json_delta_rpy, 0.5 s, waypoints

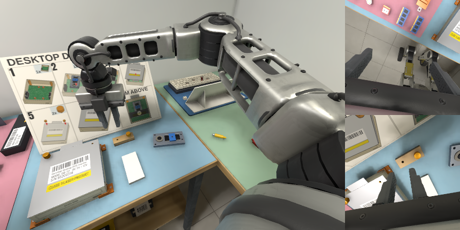R 494 -131 90, 0 0 -100, -50 -86 0, 26. L 371 253 257, 0 0 -100, 0 -100 0, 110. Head -40 38. Camera 106 -55 393, 60 -51 -62, -64 -77 0

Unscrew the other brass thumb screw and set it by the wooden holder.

{"right": {"position": {"x": 9.1, "y": 46.8, "z": 0.0}, "rotation": {"roll": -0.3, "pitch": 0.1, "yaw": -65.6}}, "left": {"position": {"x": 0.0, "y": -0.1, "z": -0.1}, "rotation": {"roll": 0.0, "pitch": 0.0, "yaw": 0.1}}, "head": {"pan": 0.1, "tilt": 0.0}}
